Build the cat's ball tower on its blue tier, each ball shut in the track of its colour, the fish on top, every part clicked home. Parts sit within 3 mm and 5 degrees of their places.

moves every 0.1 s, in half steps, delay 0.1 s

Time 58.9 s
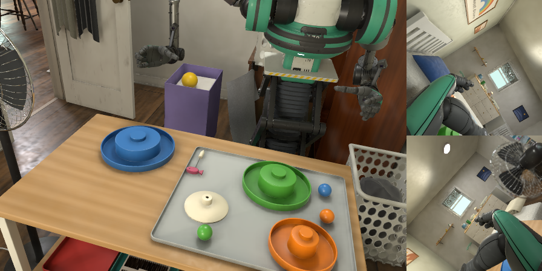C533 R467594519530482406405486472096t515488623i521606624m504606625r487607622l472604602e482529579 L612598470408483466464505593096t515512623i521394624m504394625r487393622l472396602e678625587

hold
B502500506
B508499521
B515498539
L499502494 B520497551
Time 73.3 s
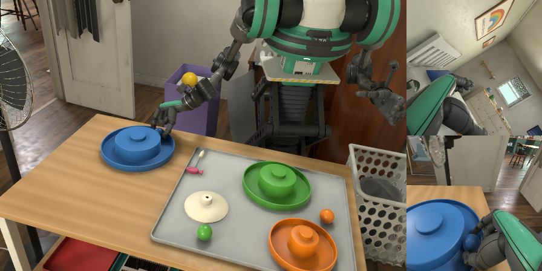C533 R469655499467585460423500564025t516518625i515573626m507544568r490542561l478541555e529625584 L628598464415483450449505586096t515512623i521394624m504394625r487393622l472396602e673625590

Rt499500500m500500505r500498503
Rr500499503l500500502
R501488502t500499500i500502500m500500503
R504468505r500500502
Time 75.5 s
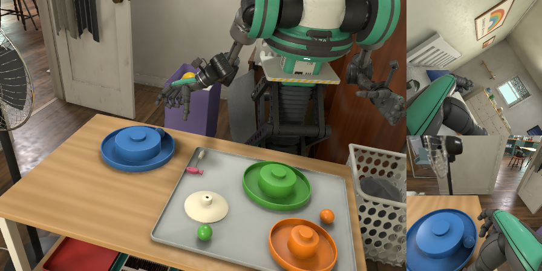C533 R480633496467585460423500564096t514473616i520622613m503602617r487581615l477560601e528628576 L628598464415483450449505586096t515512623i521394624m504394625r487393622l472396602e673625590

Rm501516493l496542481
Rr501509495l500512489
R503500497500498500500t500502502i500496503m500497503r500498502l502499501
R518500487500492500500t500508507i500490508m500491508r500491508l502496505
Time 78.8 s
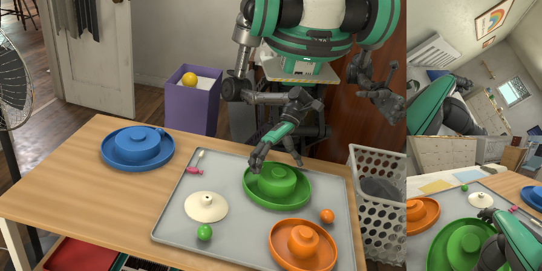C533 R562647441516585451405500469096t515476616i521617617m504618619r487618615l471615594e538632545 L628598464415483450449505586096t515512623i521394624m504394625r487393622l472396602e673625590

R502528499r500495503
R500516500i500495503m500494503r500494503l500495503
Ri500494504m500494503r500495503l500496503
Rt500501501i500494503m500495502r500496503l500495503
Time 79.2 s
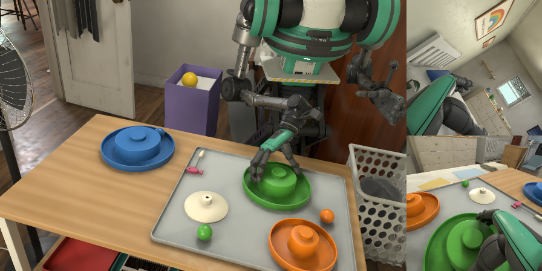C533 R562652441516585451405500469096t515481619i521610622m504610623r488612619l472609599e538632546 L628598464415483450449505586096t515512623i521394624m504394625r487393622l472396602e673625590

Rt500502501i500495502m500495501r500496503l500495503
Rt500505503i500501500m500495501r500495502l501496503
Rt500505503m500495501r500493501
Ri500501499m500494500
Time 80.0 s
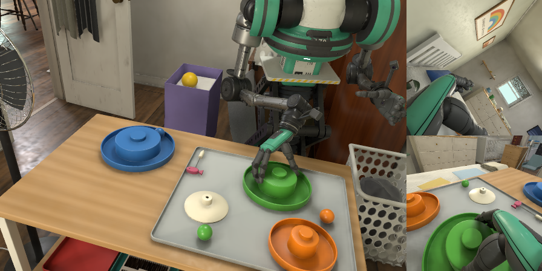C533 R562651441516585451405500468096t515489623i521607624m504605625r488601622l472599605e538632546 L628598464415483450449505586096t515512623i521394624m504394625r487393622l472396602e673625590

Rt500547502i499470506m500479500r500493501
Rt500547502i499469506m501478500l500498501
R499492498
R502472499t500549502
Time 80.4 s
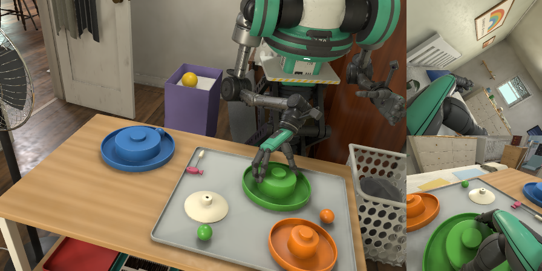C533 R561650441516585450405500469096t515486622i522606624m504603626r487598622l472597606e538632546 L628598464415483450449505586096t515512623i521394624m504394625r487393622l472396602e673625590

R500442500t500551502i498471505m501481499r501496500
R496416502e504496470
R477414508500504500500e496494473
R445432519500512500500e483496492
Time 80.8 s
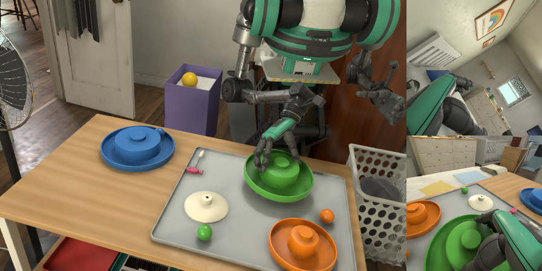C533 R560637442516585450405500469096t514486622i522605624m503602626r487598622l472597606e538632542 L628598464415482450449505586096t515512623i521394624m504394625r487393622l472396602e673625590

R417458529500518500500i497473505m501483500r501495501
R400482537500520500500
R397496540500520500500e475502547
R395500539501522502500e493504552
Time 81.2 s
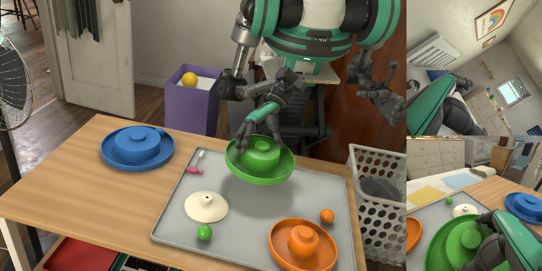C533 R541632449510585449402500482096t514486622i522605624m503602626r487598622l472597606e533632548 L628598464415483451449505586096t515512623i521394624m504394625r487393622l472396602e673625590

R397502539501522502500e497502547
R397500539500522500500e487498543
R397502539500522500500e478494539
R397500539501522502500
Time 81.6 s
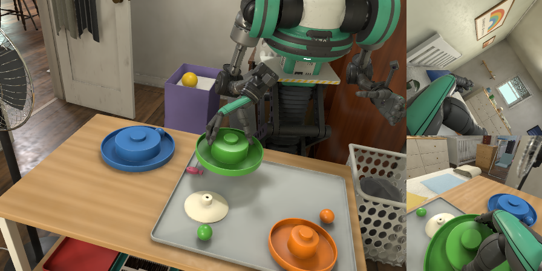C533 R520632456502585448400501496096t514486622i522605624m503602626r487598622l472597606e531632557 L628598464415483450449505586096t515512623i521394624m504394625r487393622l472396602e673625590

R397502539501522502500
R397502539501522502500e500498529
R397502539500524500500
R397502539500524500500
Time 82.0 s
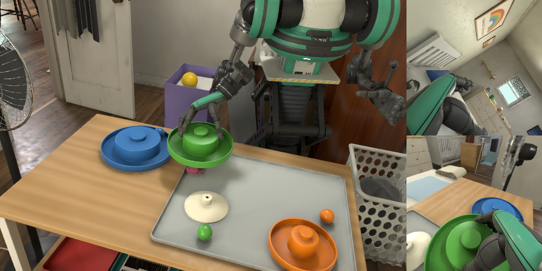C533 R496633465493585448401501514096t514486622i522605624m503602626r487598622l472597606e529631563 L628598464415483450449505586096t515512623i521394624m504394625r487393622l472396602e673625590

R397502539501522502500
R397502539501522502500e499498507
R397504539501522502500e499500503
R397504539500522500500e491498500
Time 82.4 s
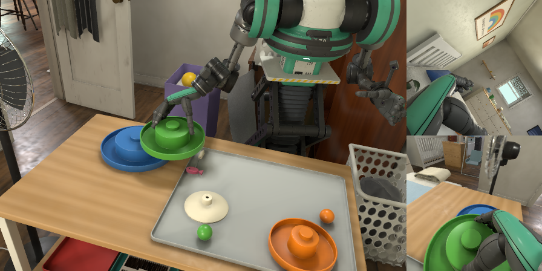C533 R478633472487585450404501527096t514486622i522605624m503602626r487598622l472597606e528630565 L628598464415483450449505586096t515512623i521394624m504394625r487393622l472396602e673625590

R400502537501522502500t502551503m502482500e481496498
R409500533499520503500e483496492
R427502527499516503500e491500489
R446500521500512500500e496502486
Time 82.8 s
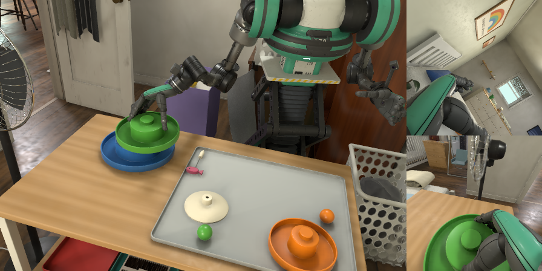C533 R459634479480585452408500539096t514486622i522605625m504602626r487598622l472597606e525630564 L628598464415483450449505586096t515512623i521394624m504394625r487393622l472396602e673625590

R466500513500508500500i496474504e499500489
hold
hold
hold
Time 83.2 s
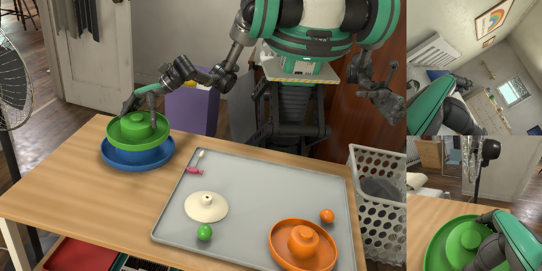C533 R454634481478585452409500542096t514485622i521605624m503602626r487598622l472597606e525630562 L628598464415483450449505586096t515512623i521394624m504394625r487393622l472396602e673625590

hold
R500500500499500503500
R501502502495500504500
R502506504494500505500
R502508504492500506500
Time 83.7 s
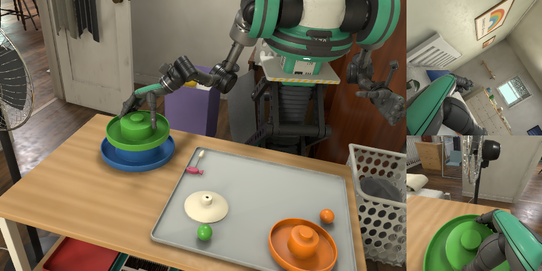C533 R454635481477584451409499542096t514485622i521604625m503601626r487598622l472597606e526630564 L628598464415483450449505586096t515512623i521394624m504394625r487393622l472396602e673625590

R501508502
R500508500496500502500
R500510500
R501512502
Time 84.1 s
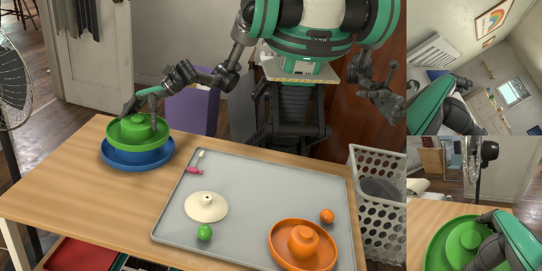C533 R454636481475582448409499542096t514485622i521604625m503601626r487598622l472597606e528630566 L628598464415483450449505586096t515512623i521394624m504394625r487393622l472396602e673625590

R503512501
R502512499
R500512500
R500510500
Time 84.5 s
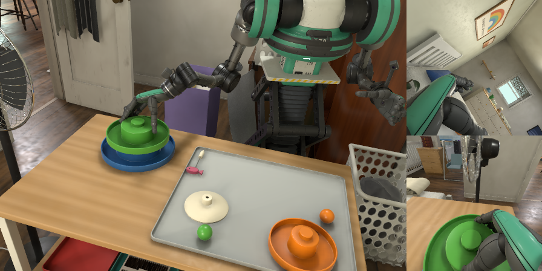C533 R454639481475582448409499542096t514485622i521604624m503601626r487598622l472597606e529630566 L628598464415483450449505586096t515512623i521394624m504394625r487393622l472396602e673625590

R500512500
R500516500
R500520500
R500524500
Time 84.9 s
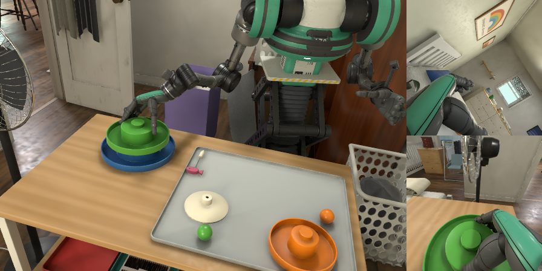C533 R454640481474581447409498542096t516485622i521605624m504601626r487597622l472597606e530630567 L628598464415482450449505586096t515512623i521394624m504394625r487393622l472396602e673625590

R499528498
R499532498t500554502i499473504m500484499r500496500
R497502497502500499500
R498500496
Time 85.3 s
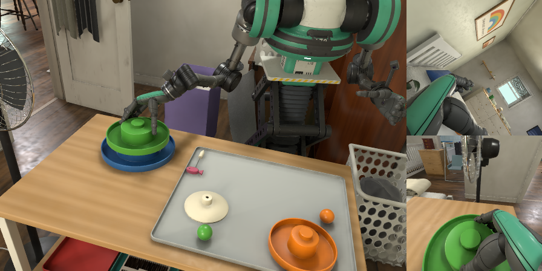C533 R455640481474581447409498541096t518485622i523605625m504601626r488597622l472597606e530630567 L629598464415482450449505586096t515512623i521394624m504394625r487393622l472396602e673625590

Rt499553502r500495500
hold
hold
hold
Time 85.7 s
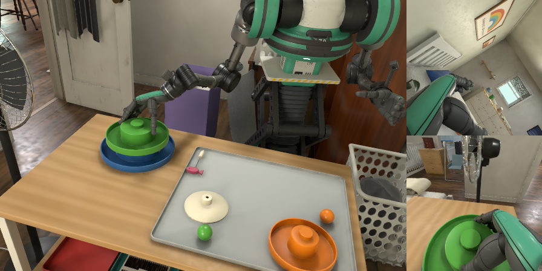C533 R454640481474581447409498541096t517486622i522605625m503601626r487597622l472597606e530630567 L628598464415482450449505586096t515512623i521394624m504394625r487393622l472396602e673625590

R500500500500500500500
Rr501494501
hold
hold
R500498500
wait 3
Rt501549503i498477504m501485499r500495500l500499501
R500500500t500524505i499489503m501493500r500498500l500500501
Rt500499500i500501500m500501500r501500500
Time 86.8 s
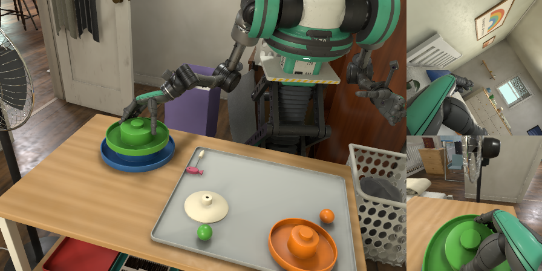C533 R454640481474581447409498541096t517485622i522605625m503601626r487597622l472597606e530630567 L628598464415483450449505586096t515512623i521394624m504394625r487393622l472396602e673625590

Rr500501500l500501499
Rt500500499i500502499m500502500r500502500l500503499
Rt500500499i500502499m500502500r500503500l500505498
Rt499498499i500503499m500503500r500503500l500505497
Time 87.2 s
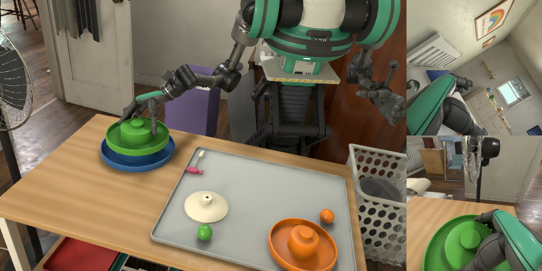C533 R454640481474581447409498541096t518483621i522606624m503603626r487599622l472597606e530630567 L628598464415483450449505586096t515512623i521394624m504394625r487393622l472396602e673625590

Rt501498499
Ri500504498
Rt501502500m500503498r500505500
Rt500503501i499501499m501503498r500509498l499505497
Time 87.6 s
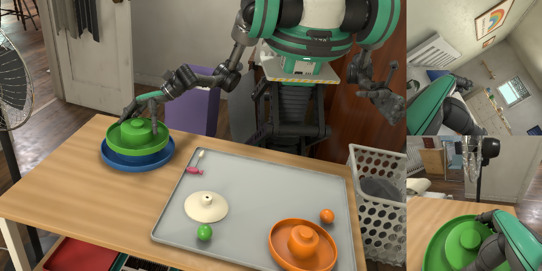C533 R454640481474581447409498541096t518480620i522608623m503606626r487601622l473598606e530630567 L628598464415483450449505586096t515512623i521394624m504394625r487393622l472396602e673625590

Rl499506497
Rt497503501i499491503m501494502r501499500
Rt498515504i499482504m500488502r501492501l499501500
Rt500530506i499475505m500485502
